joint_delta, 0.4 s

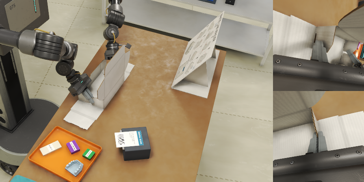R joints 99 -1 -130 114 -67 -46 28, 539 -84 858, 67 0 -75, 0 -100 0, 3. L joints 68 46 -89 113 -35 -24 -33, 546 142 854, 44 -53 -72, 2 -80 59, 0. Torso joints 716. Base. Camera 1129 -1028 2067, -25 65 -71, 90 43 7

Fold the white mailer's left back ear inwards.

R498495499496495501507497 L575316454473284281674501 B500500500
